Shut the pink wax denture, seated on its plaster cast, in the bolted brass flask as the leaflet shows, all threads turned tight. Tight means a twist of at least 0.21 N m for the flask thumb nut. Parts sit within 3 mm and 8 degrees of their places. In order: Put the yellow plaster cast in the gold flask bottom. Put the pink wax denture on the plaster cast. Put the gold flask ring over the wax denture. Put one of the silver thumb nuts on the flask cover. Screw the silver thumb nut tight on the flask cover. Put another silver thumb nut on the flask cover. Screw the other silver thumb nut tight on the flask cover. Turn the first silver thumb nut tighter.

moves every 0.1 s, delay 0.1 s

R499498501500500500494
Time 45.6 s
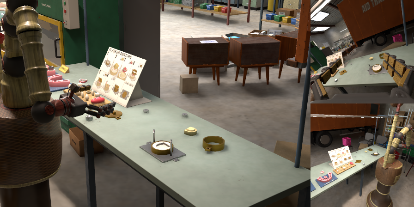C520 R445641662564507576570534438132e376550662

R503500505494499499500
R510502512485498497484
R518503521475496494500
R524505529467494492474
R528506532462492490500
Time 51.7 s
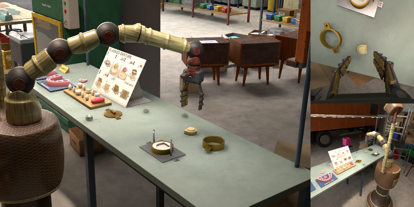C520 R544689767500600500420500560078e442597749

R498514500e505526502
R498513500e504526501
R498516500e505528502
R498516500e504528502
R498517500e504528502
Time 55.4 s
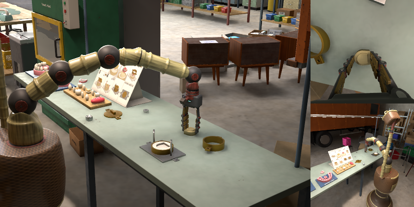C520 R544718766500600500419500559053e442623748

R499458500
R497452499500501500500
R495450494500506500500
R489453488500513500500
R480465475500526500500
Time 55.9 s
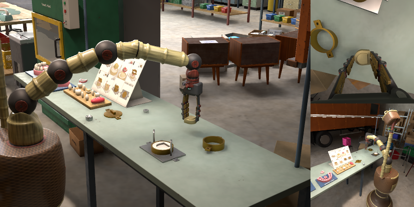C520 R543700765501600500421500561053e440617748

R471476463500538500500
R465490454500547501500
R464494452500550501500
R464498452499551501500
R464498453499551500500
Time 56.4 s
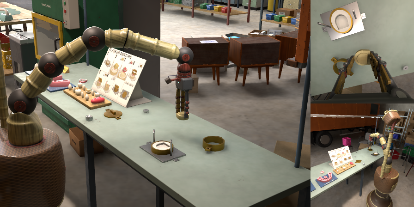C520 R528691744501600501483499599053e424596736

R464498453499551500500
R464498453500551501500
R465500453500550501500
R467504457499547501500
R475515469499534501500
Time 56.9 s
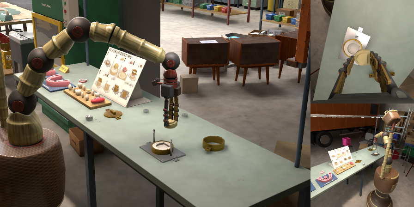C520 R512692720501600500565499576053e412586726

R486525484499519500500
R494530495499508500500
R498525499
R499512500500500500500
R498502500
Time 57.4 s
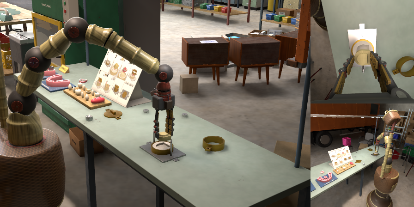C520 R507703714500600499583500556053e413588724

hold
R498497501
hold
hold
hold
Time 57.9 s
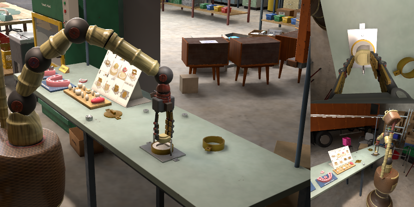C520 R507704714500600500582500557053e413589724

R500498500
hold
R499498501
hold
hold
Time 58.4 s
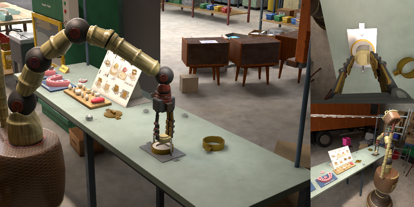C520 R507704714500600500582500557053e414589724

hold
R498503502
R497509505
R496514506500501500500
R496513506
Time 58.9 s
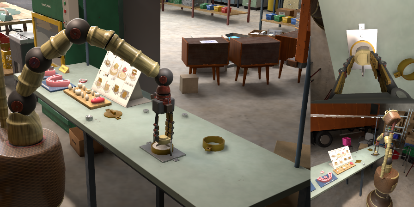C520 R507708715500600500582500557053e415590724

R497510504
R498507502
R498507500
R498508500
R498506501
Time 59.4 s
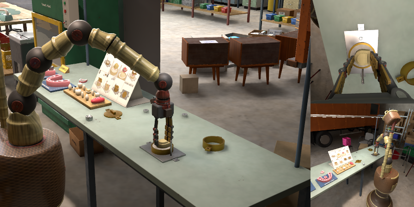C520 R506713716500600500583500556053e416591725

hold
hold
R499498500500500500510
R499498500500500500509
hold
hold
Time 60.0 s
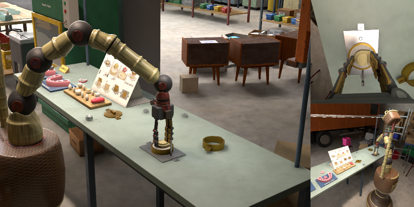C520 R506714716500600500583500556057e416592725

hold
hold
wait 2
R498488501
R498476501
R499462500499500498500
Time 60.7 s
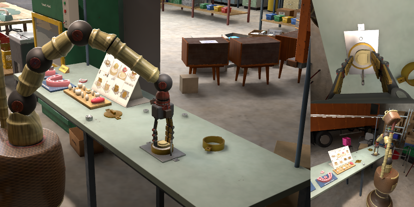C520 R506712716500600500583500556062e416591725

R499458500499500495504
R500460500498500484500
R501467500497500473508
R500475500496500465500
R501481501496500464510
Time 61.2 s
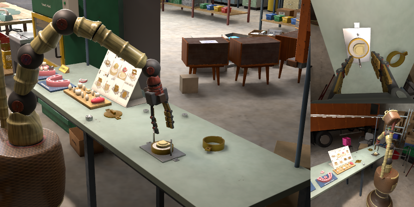C520 R507693716532595496579476556066e394577727

R501488501497499470500
R502491501498499477500
R501495500499500487500
hold
hold
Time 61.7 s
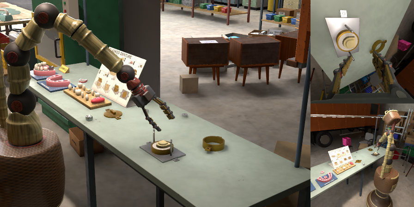C520 R507690716561579494567452557072e382574728

hold
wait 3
R498497499
hold
hold
hold
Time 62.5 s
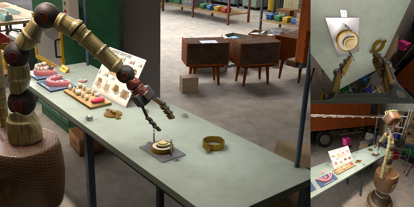C520 R507690716561579494567453558072e381574728

hold
B501506500
B502516500
B503528500
B504539500
B505550500
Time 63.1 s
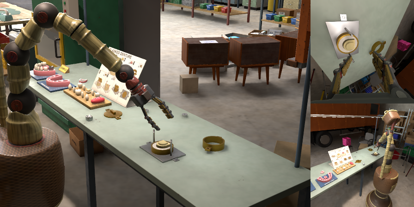C520 R506690720561579494567452557072e379573733

B506559500
B506565500
B507569500
B507572500
B507572500
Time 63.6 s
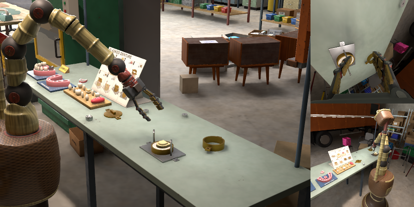C520 R494690748561579494567453558072e368573760

B507570500
B507565500
B506559500
B505551500
B504542500
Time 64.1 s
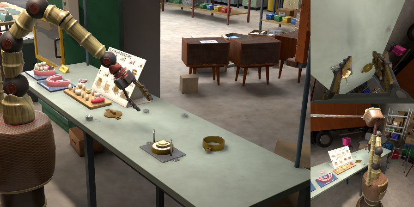C520 R482690780561579494567453558072e356574792

B503530500
B502518500
hold
hold
hold
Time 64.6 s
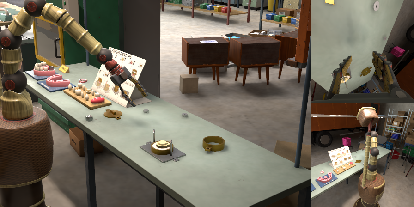C520 R477690793561579494567453558072e351574804

hold
R498498501
hold
hold
hold
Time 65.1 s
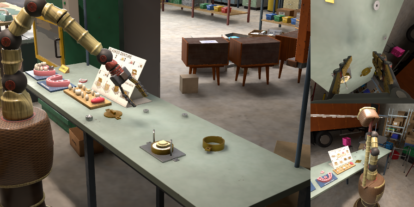C520 R477690792561579494567453558072e351574804

R493498510501499500500
R487497523501498501500
R479496538502496501500
R475496547503495502500
R472497552503494502500
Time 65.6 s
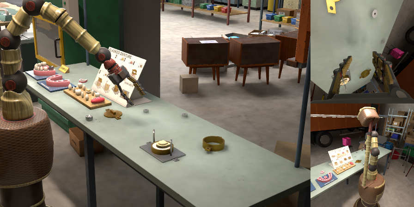C520 R473689800561579497566452559072e347572806

R472497554503494502500
R471498555503493502500
R470498555503493502500
R469499554503493502500
R469499554504492502500
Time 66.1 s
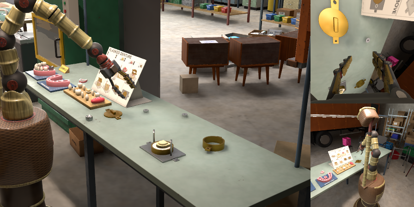C520 R457689829558581507560451563072e334569811

R469499555504492503500
R469499555503492503500
R469499555503491502500
R469500554503491502500
R469500554504491502500
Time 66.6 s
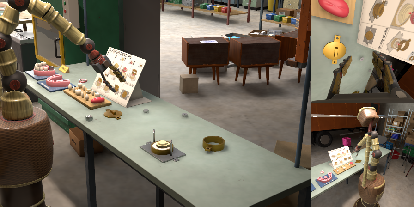C520 R442689855554582518553450569072e327568813

R469499554503491503500
R469499554503490503500
R469499554503490503500
R468500554503491503500
R468499554503491503500
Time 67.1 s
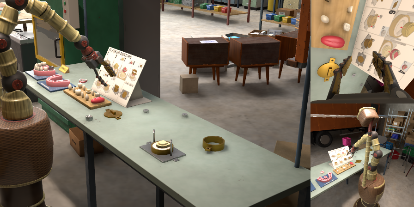C520 R427689881547583529544449574072e326568816

R468499554503491503500
R469499553503491503500
R469499553502491503500
R469499553502491503500
R469499554502491503500
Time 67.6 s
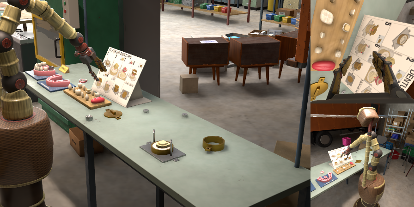C520 R412689908539584537535449579072e327569822

R469499553502492503500
R468498553502493503500
R468499553502493504500
R469498553502493504500
R470500553501493504500
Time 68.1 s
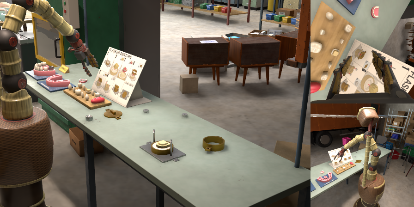C520 R398689932531585542528449581072e329570831

R471501553498494505500
R473503553494495507500
R476504554490496509500
R478507552486497510500
R481507548484498510500
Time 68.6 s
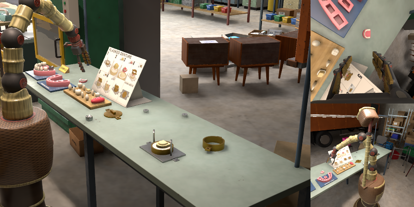C520 R383691961517592535526462589072e335578856

R484508543483499509500
R486509540483499508500
R487515537484499508500
R490526528487499506500
R493535518491500504500
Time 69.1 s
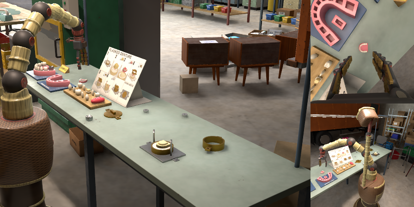C520 R376696981504600508528491596072e340595881

R496534507
R499525501
R500513497
hold
hold
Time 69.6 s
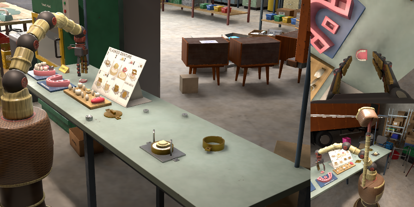C520 R374711986500600500528500596072e342607892

hold
hold
R500498498
R500499497
hold
